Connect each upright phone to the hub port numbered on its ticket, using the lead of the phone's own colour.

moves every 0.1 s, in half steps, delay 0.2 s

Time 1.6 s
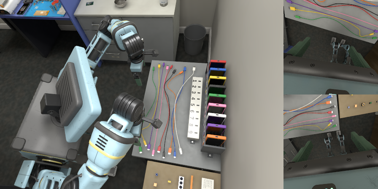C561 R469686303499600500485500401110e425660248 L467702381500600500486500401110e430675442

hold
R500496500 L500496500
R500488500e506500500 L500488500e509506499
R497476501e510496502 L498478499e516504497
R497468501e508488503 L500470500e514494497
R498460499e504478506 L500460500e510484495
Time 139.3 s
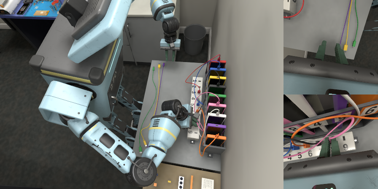C561 R532748326556582489480500402006e469688265 L505741429493594466402500520026e476659511

R498524498 L502502500
hold
hold
hold
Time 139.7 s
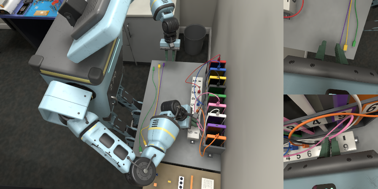C561 R532749326558581488480500402006e468689265 L504741429493594466402500520026e476659511

R500512498e504494501
R500504498501500504511
R500502500
R500498500
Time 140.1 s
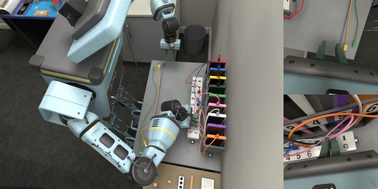C561 R532749326557581488480500402006e469688265 L504741429493594466402500520026e476659511

hold
R498494500 L498500500502500500493
R488476502 L496506503512500498500
R475454505500498498500 L495510505522500496500
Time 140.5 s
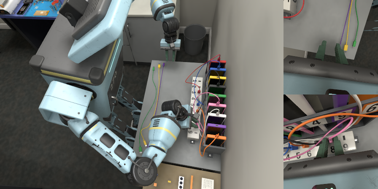C561 R532749326556582488480500402017e469687265 L505741429493594466402500520026e476659511

R451446510496492501500 L493512507525500495500
R427454515495482505500 L491512508525500495500
R415466515494474509500e489478476 L491512508525500495500
R414478509492470512506e489476474 L493512507525500495500
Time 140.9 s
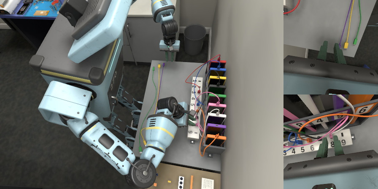C561 R526741328557582489483499401017e468685262 L504742430496598479402500520019e480660508

R426492497490468512500e482478471 L495512507527500494500
R442502487491466514500 L495510507527500494500
R453508481491466514500 L493508507525500495500
R458512476493466514500 L491510508525500495500
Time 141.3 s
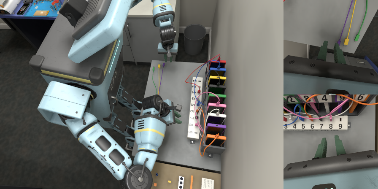C561 R507735329551586497508492401023e463679254 L502745432500600500402500520019e490663501

R462514475493468514500 L491510508525500495500
R462512475491468514500 L493510507525500495500e540510455
R462512473491466514500 L493510507526500497500
R462512473493466514500 L493508507528500496500
